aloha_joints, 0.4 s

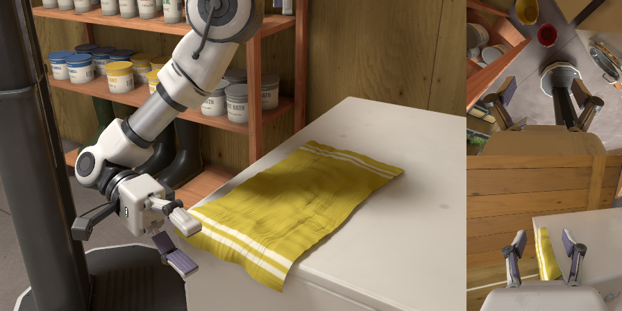R joints 51 28 99 -151 -108 126, 224 -596 845, 54 -81 -20, -11 17 -98, 66. L joints 115 0 95 0 -20 0, 564 247 986, 0 0 -100, 0 -100 0, 96. Torso joints 845. Camera 214 -1146 1252, 12 89 -44, 99 -16 -4
[2.010, -0.002, 1.656, -0.001, -0.352, 0.003, 1.00, 0.896, 0.492, 1.723, -2.637, -1.892, 2.203, 0.68, 0.845]

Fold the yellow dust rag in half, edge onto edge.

[2.010, -0.002, 1.656, -0.001, -0.351, 0.003, 1.00, 0.901, 0.502, 1.702, -2.745, -1.936, 2.132, 0.69, 0.845]
